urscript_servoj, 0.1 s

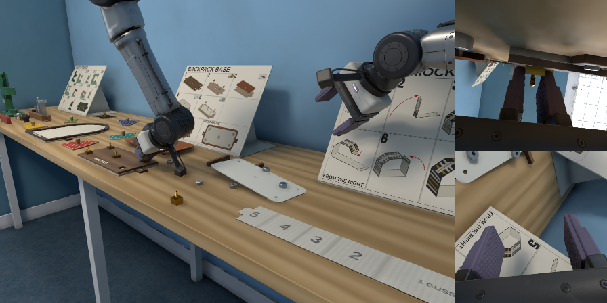R joints -33 11 -48 115 -25 -35 99, 156 55 173, 56 53 -64, 47 44 76, 70. L joints 26 53 -110 80 -9 -75 -16, 242 533 36, 42 71 -57, -86 51 0, 17. Torso joints 650. Base. Camera -513 126 275, 94 21 -27, 22 -98 -1
servoj([-0.5768, 0.1930, -0.8463, 2.0022, -0.4307, -0.6123, 1.7321]) # right
rq_move(66) # right
servoj([0.4611, 0.9319, -1.9270, 1.3990, -0.1656, -1.3159, -0.2784]) # left
rq_move(209) # left
set_torso([0.650])
set_base([0.000, 0.000, 0.0000])

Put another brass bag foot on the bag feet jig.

servoj([0.4606, 0.9301, -1.9268, 1.3932, -0.1655, -1.3125, -0.2776]) # left
rq_move(158) # left
